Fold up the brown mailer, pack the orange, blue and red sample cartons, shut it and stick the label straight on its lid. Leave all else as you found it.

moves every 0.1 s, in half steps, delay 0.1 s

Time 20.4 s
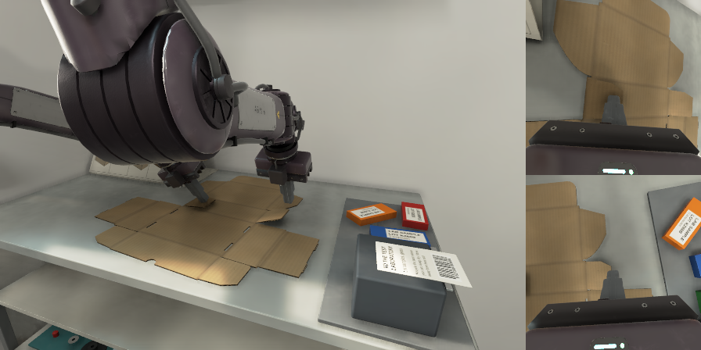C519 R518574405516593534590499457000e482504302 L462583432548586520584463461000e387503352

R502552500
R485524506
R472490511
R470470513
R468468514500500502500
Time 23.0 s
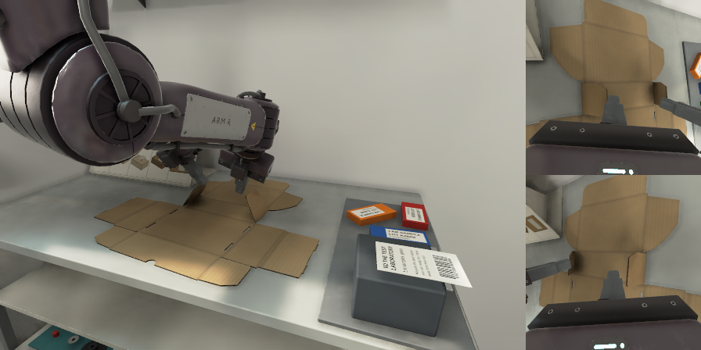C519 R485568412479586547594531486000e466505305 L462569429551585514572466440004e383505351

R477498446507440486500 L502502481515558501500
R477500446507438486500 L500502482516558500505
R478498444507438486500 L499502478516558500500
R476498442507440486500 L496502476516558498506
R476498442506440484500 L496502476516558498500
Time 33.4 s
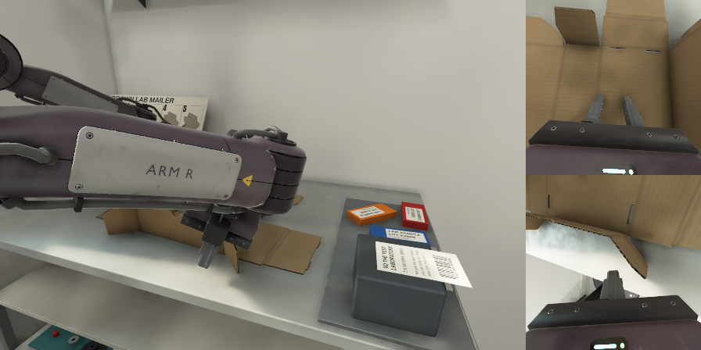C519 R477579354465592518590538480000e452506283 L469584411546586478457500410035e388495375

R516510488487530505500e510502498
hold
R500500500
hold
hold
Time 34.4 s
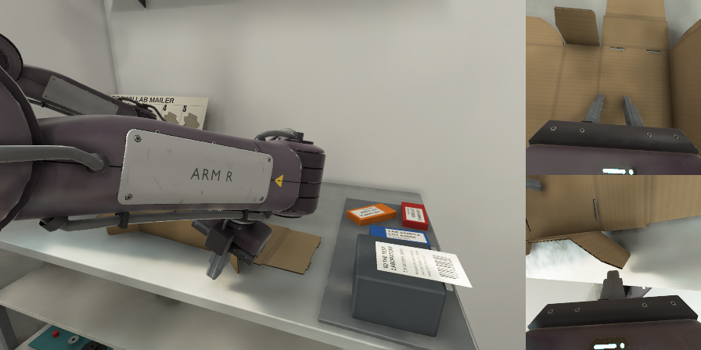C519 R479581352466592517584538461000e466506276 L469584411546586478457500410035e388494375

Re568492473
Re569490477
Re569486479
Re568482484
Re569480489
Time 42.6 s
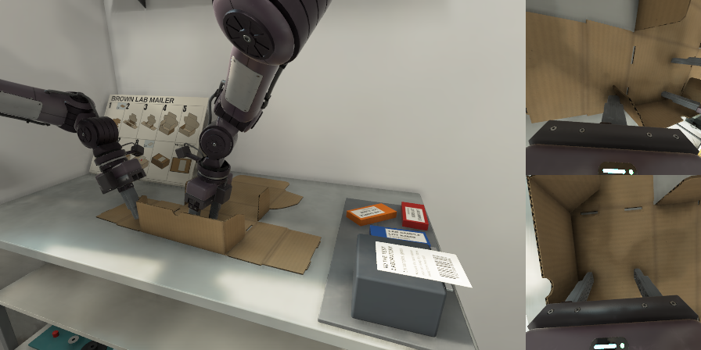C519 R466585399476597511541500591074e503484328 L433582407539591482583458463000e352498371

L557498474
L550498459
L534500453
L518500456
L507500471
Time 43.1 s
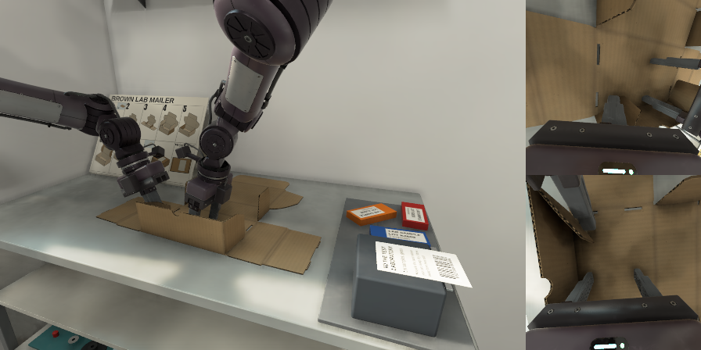C519 R466585399476597511541500591074e503484328 L444582398538591483583458463000e357501367

hold
L500500498
hold
hold
L497500505
L481500533
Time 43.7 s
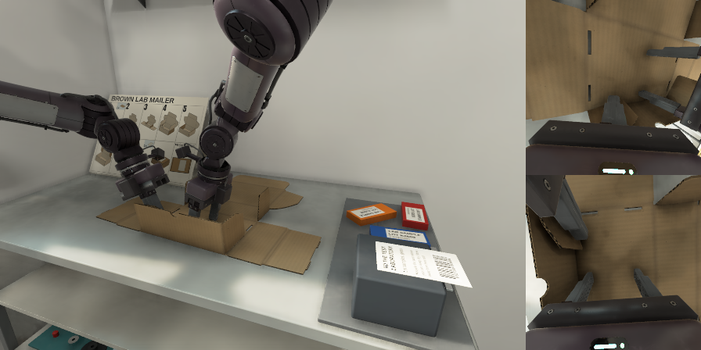C519 R466585399476597511541500591074e503484328 L444582396539591483583458463000e356501367

L462498563
L443488561
L435472547
L460444540
L492424545502500501514
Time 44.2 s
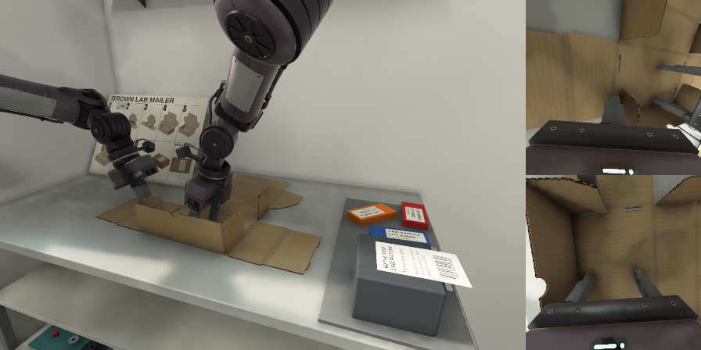C519 R466585399476597511541500591074e503484328 L431578410539591483583458463000e351497373

L521428554508500508509
L542444562514498517522
L558468568525498525500
L565488575530496532536
L569496574533496533500
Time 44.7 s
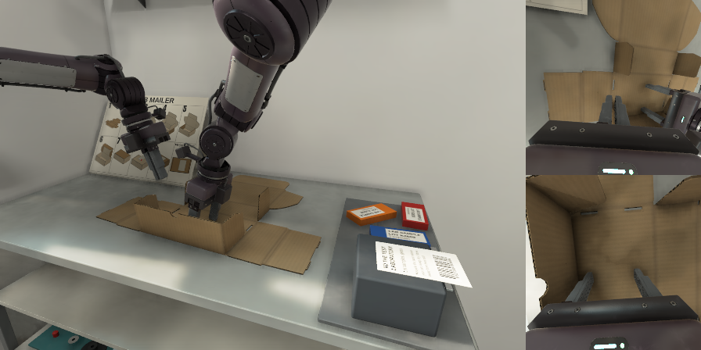C519 R466585399476597511541500591074e503484328 L441563427525597497588476459019e366491385

L566496568532496531500
L539496540521498520500
hold
hold
hold
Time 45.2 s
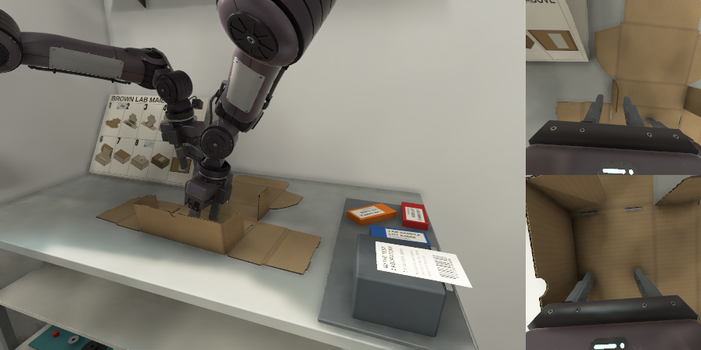C519 R466585399476596511541500591074e503484328 L452563439507599516591500459036e379486390

L500500500
hold
L502512500
L500534502
L499550504
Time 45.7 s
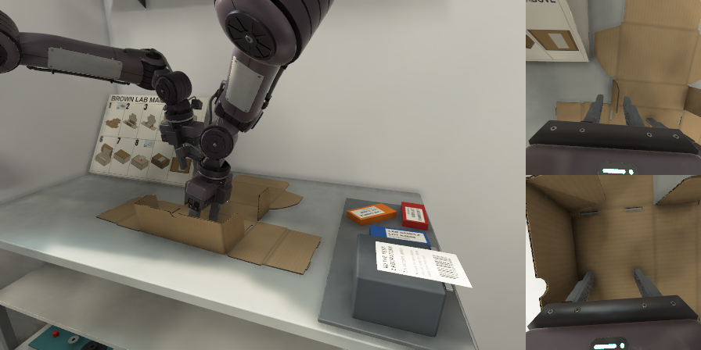C519 R466585399476597511541500591074e503484328 L452565439507599516591500459036e380486389

L499552506
L499538506
L500516502
hold
hold
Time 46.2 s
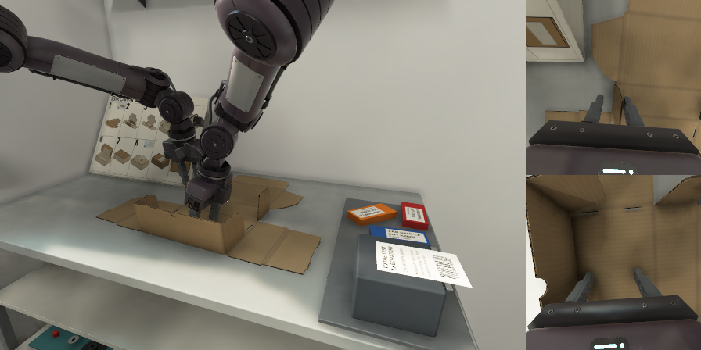C519 R466585399476597511541500591074e503484328 L452575440507599516591500459036e382486389

L498498500500500500464
hold
hold
hold
hold
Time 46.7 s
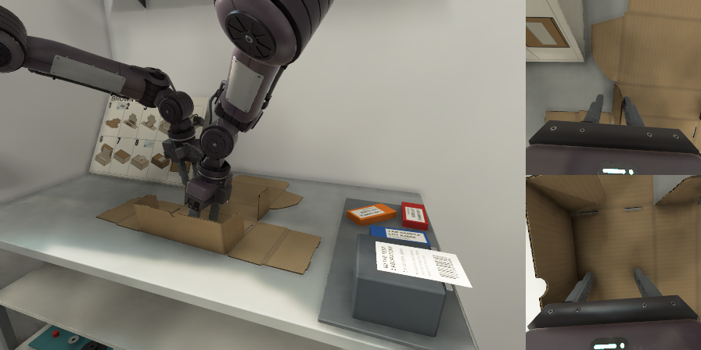C519 R466585399476597511541500591074e503484328 L452575440507599516591500459025e382486389

L500500498
hold
hold
L494496491502500500500
L488488474504500499500
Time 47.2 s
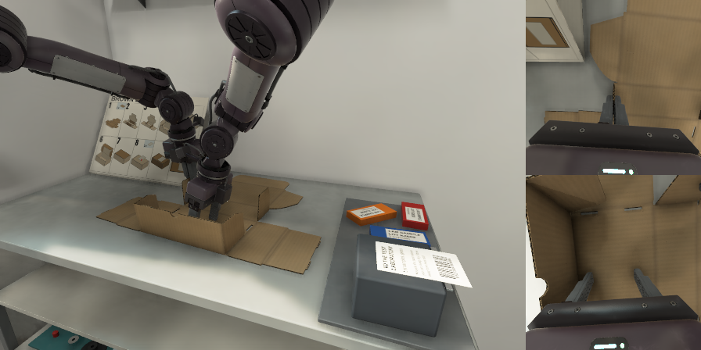C519 R466585399476596511541500591074e503484327 L452575440508598516591499459002e381487389

L480484460502500500500
L480484449500500500500
L481492447500502500500e466512488
L484500444
L484508444498506500500
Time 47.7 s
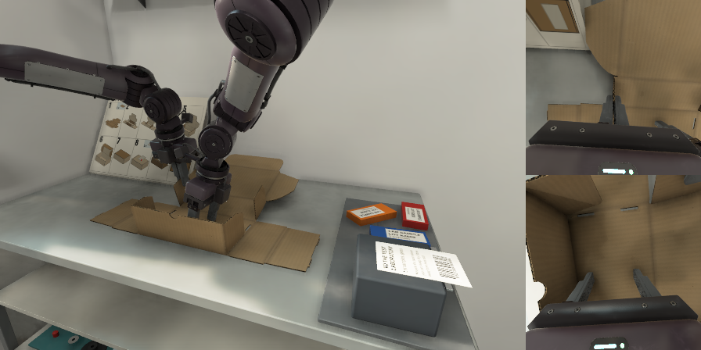C519 R465585398476597510540500592073e503484327 L447571432510597523592500462003e367491385

L482520443498506500500
L482532443496506501500
L481544445496508501500
L484554450497508503500
L488560460497504503500
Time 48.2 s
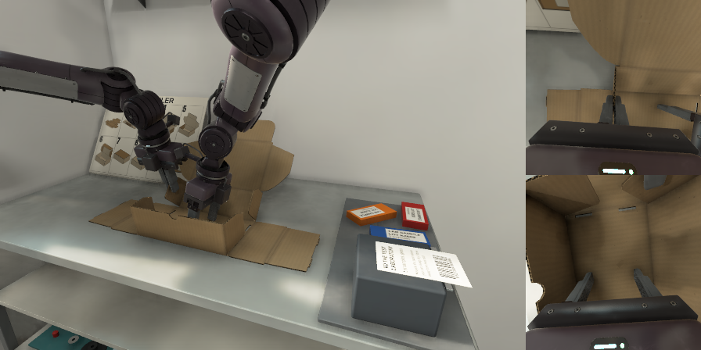C519 R465585398476597511540500592074e503484328 L443573421512595527592500461003e358493381

L492560475494504501500
L497558488
L501548498
L500534502
hold
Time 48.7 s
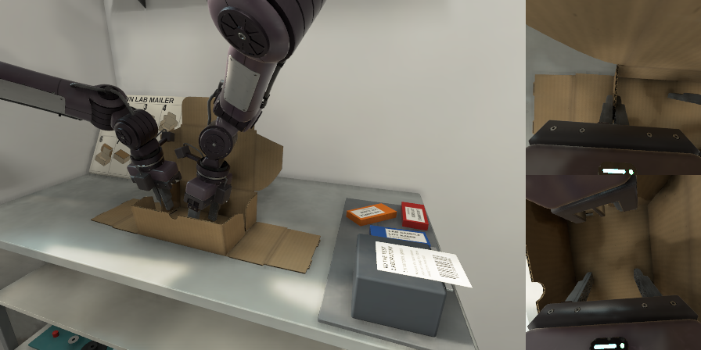C519 R466585399476597511541500591074e502484328 L442581417512595527591500460002e358494380

hold
R508468492
R517424484
R519398485
R524402480500500500481
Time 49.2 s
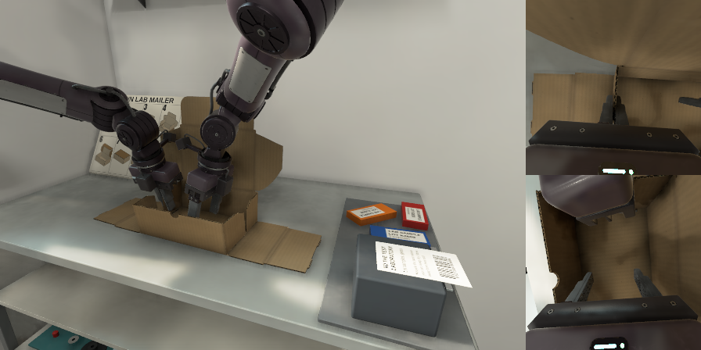C519 R468571396477597511541499591074e511481323 L442582418512595528591500459002e358494380

R548428470
R573458462500500500460
R589478458500500502460
R594490457499500502460
R597496458498506500466
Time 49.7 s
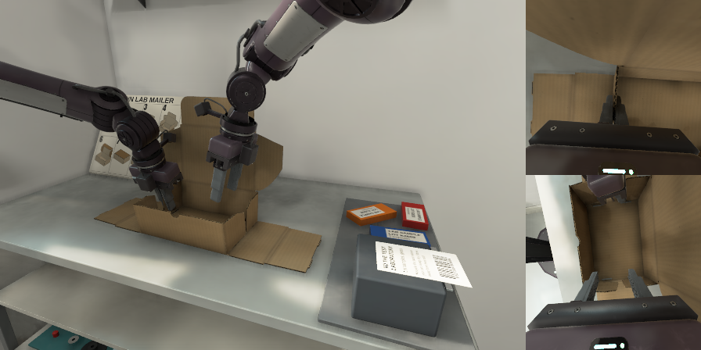C519 R486560387476596512541499591040e525475309 L442582418513595528591500459002e358494380

R593500461500516500473
R582510466502534500500
R572516474503554497466
R560520483505562497500
R549520490506564499500e506498455
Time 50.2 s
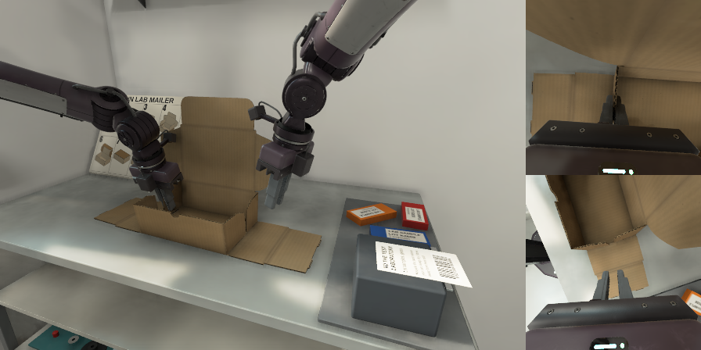C519 R511563378484596522572497569000e530472293 L442582418512595528591500459002e358494380

R541522492506566499500
R535522493505564497500
R533522492505564497500
R534522494506566499500
R533522492506566499500
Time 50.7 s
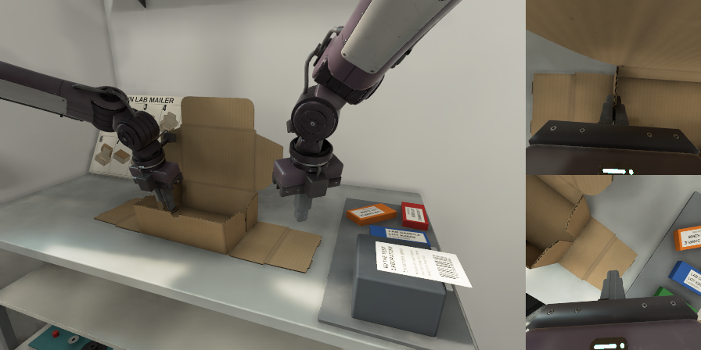C519 R521569375501595531598493519000e529474284 L442582418512595528591500459002e358494380

R531522492504564499500
R531520492504564499500
R531520491505560497500
R517512494503536497500
hold
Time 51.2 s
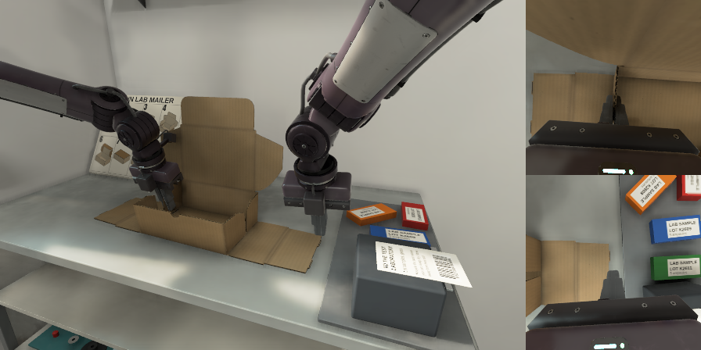C519 R529574373520594529592493461000e525479282 L442582418512595528591500459002e358494380

R500500500
hold
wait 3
R497498503
hold
hold
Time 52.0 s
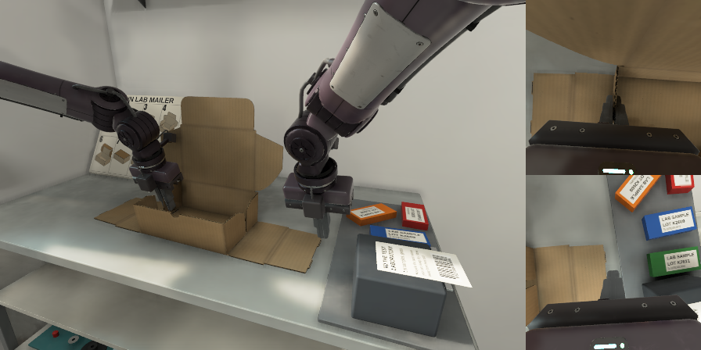C519 R530574373520594529591493459000e525479282 L442582418512595528591500459002e358494380

hold
R503534514e492512525
R508564525e481524542
R505550519
R499526506
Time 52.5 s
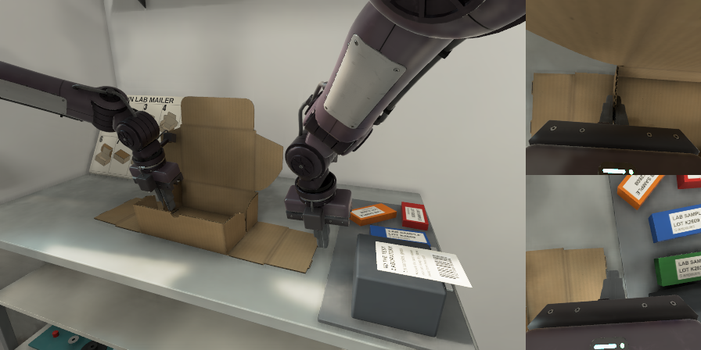C519 R531584377520594529591493460000e522483288 L442582418512595528591500459002e358494380

R487510505
R477502508
R479500507
hold
R485492508
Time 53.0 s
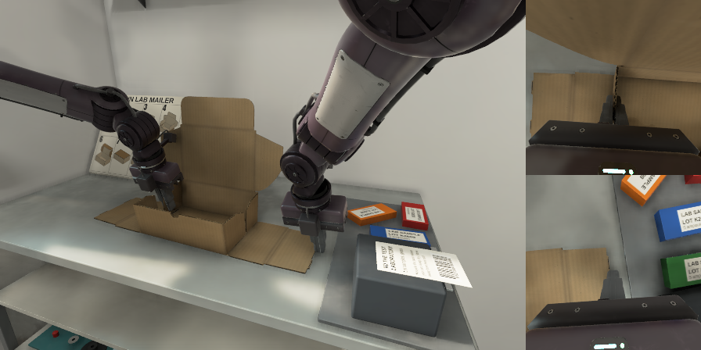C519 R529585377522594528591491459000e521484289 L442582418512595528591500460002e358494380

R483484508
R480470511
R474460512
R470458513
R469460516
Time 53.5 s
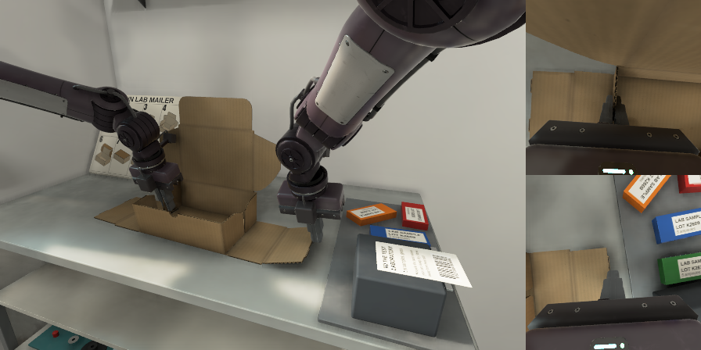C519 R527576378522594528591491459000e523482287 L442582418512595528592500460003e358494380

R465462517
R467466516
R495478503
R528492489
R541518484
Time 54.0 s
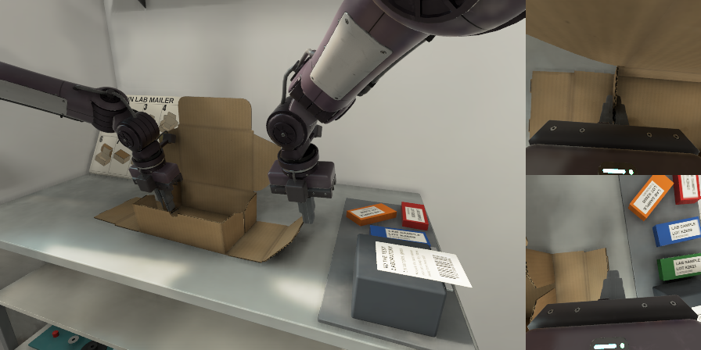C519 R526570379521594528591492460000e524481286 L442582418512595528592500460002e358494380

R533542484e502498501
R516556490
R502554500
R483526506
R473492509
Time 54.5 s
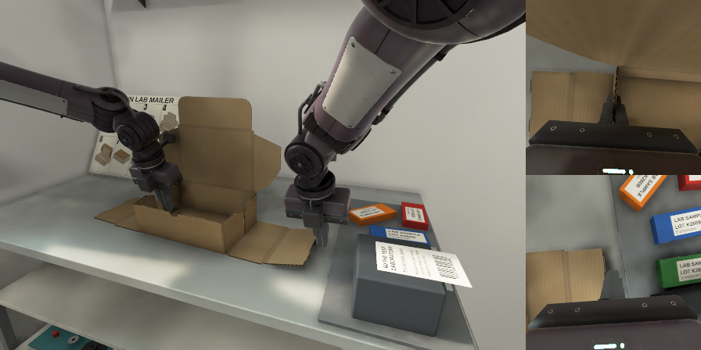C519 R529582377520594529591493460000e522483287 L442582418512595528592500460002e358494380

R474474510
R470470511501500504500
R466474514509498518500
R463482517514496534500
R461490518519496543500
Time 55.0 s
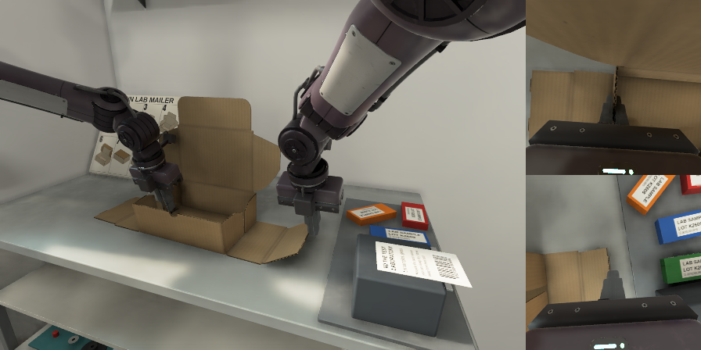C519 R525575379510594533591504459000e523482285 L441582418511595528592500461003e358494380

R459498518521496544500
R453514520518496541500
R447530521512496532500
R445544519507498521500
R450550514
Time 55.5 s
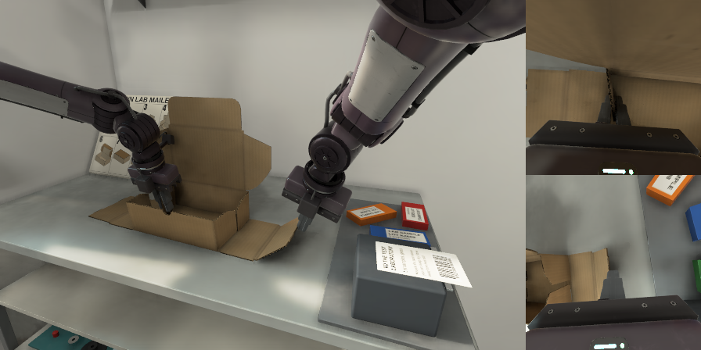C519 R520578383485588545586534462000e522484285 L439583419508595529593504463009e358494380

R453536511
R458514512
R460490514503496505500e499500504
R458474512505498505500e503496497
R456470513507500504500
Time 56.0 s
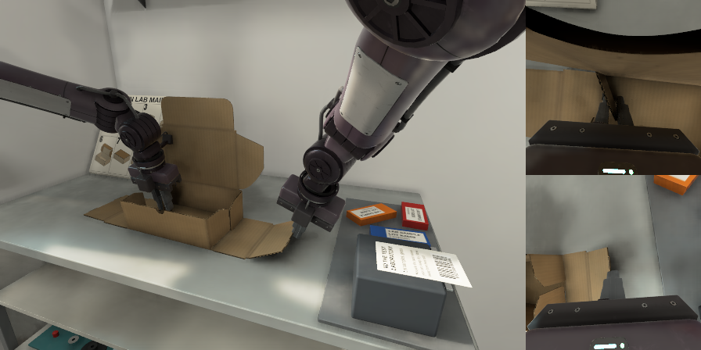C519 R516578384484587546586535463000e521484284 L439583419507596528593504463011e359494380

R464472511506500501519
R472470511506502499500
R474468510506502499540 L509506487
R470464511508502498540
R468468512510504498540
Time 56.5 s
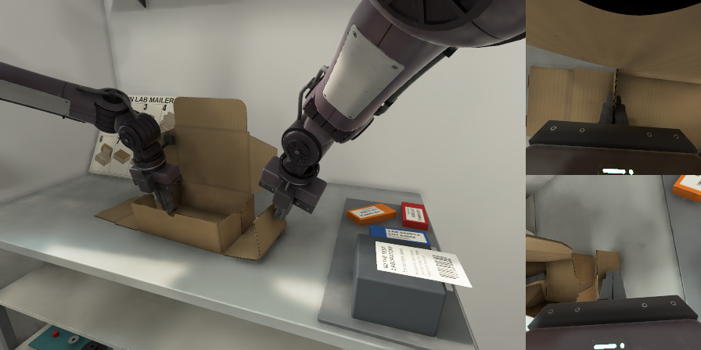C519 R508569387486585551586536464014e522483280 L441583418511596526592500461002e359494380

R466476512510504498540
R466484514510502498528
R461492516510502498500
R457498517507504496500
R453498518507504496500
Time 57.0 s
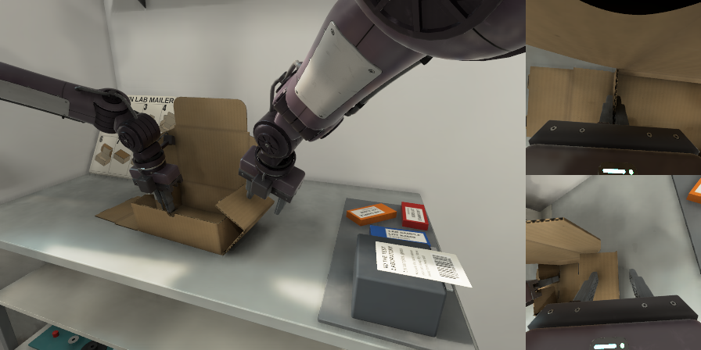C519 R499566391490580559586537464056e519486278 L441583418511596526592500460002e358494380

R453498518508502498500
R451496518506502501500
R453496518504502501500
R471498509
hold
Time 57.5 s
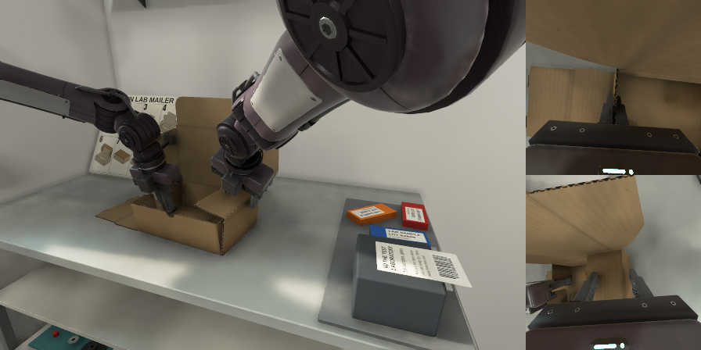C519 R488565396492577563585539464056e514490280 L441583418511596526592500460002e359494380

hold
L501502494496502501500
L499498496493500504500
L500496498491500504500
L500494498492500502500
